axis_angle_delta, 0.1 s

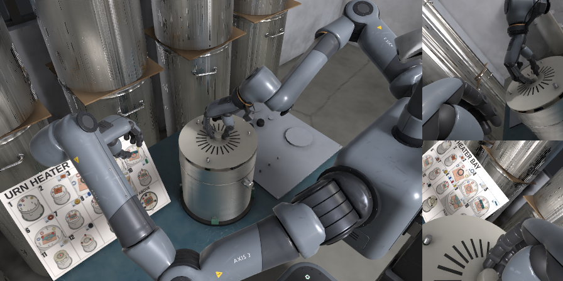R 480 114 287, 0 2 -100, 88 47 1, 17, tips 16 27 123, 25 61 124, 6 60 124, -14 43 56. L 522 367 373, 10 -33 -94, -26 90 -35, 20, tips 17 -29 123, 25 -65 125, 6 -65 124, -14 -66 121. Base. Camera -51 624 991, 52 -48 -70, -67 -74 0

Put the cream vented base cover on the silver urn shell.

right position: 0.0 0.0 0.0; rotation: -0.20 0.69 0.69 0.1; gripper: 0.0; thumb: 0.3 2.0 -0.6; index: -0.1 -1.2 -0.4; middle: 0.0 -0.9 -0.4; ring: 0.0 0.0 0.0
left position: 0.1 0.0 0.0; gripper: 2.0; thumb: 0.0 0.1 0.0; index: 0.0 0.0 0.0; middle: 0.0 0.0 0.0; ring: 0.0 0.0 0.0
base: 0.0 0.0 0.0
